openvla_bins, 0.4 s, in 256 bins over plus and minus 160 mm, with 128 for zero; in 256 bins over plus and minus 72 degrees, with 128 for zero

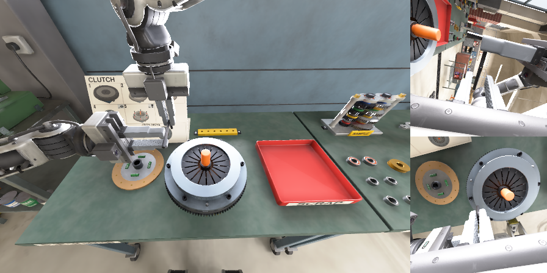R -88 -41 336, 0 71 71, 100 -3 3, 5. L -96 4 292, 100 -3 2, 0 -71 -70, 24. Base. Head 0 45. Camera 490, 0 -71 -71

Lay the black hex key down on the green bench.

128 128 128 128 128 128 1 129 128 128 128 128 128 0 128 128 128 128 128
